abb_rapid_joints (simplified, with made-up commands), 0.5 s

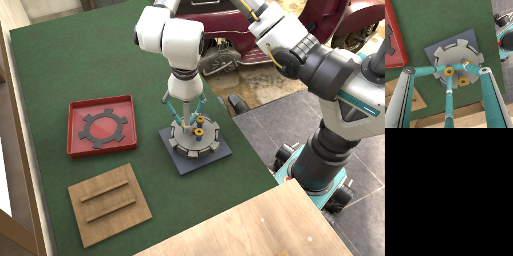R joints 11 119 18 116 -60 85 103, 455 -317 98, 0 0 -100, -32 95 0, 17, tips 0 -14 198, 13 7 199, -12 9 199. Torso joints 132. Camera 817 47 787, -43 -40 -81, -70 72 2
MoveAbsJ [10.7,119.4,18.5,116.4,-60.0,85.2,103.0], v10, fine, tool0;
g_MoveTo 16.5;
Set_thumb [0.0,-14.2,197.7];
Set_index [13.4,7.1,199.0];
Set_middle [-11.9,8.6,198.7];
Set_torso [131.7];

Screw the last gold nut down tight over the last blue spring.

MoveAbsJ [10.8,119.6,18.1,116.5,-59.9,84.9,104.2], v10, fine, tool0;
g_MoveTo 43.0;
Set_thumb [1.0,15.0,185.7];
Set_index [-35.6,-5.0,174.0];
Set_middle [23.1,-24.4,174.7];
